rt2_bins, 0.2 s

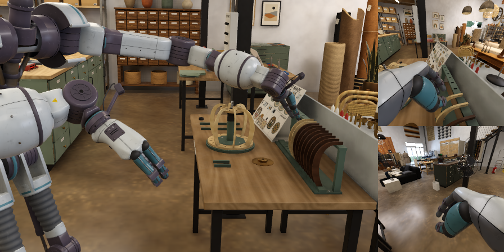R 661 -153 1062, 36 44 -82, 83 -56 6, 14, tips 21 41 153, 34 75 155, 9 75 155. L 807 728 1032, 44 37 -82, 54 -84 -9, 14, tips 21 -41 153, 33 -75 154, 9 -75 155. Base. Camera 1112 -870 1437, -43 85 -29, 89 46 2

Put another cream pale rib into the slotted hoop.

0 128 128 128 128 128 128 227 128 128 128 128 128 128 128 128 128 128 128 125 128 128 128 225 128 128 128 128 128 128 128 128 128 128 128 128
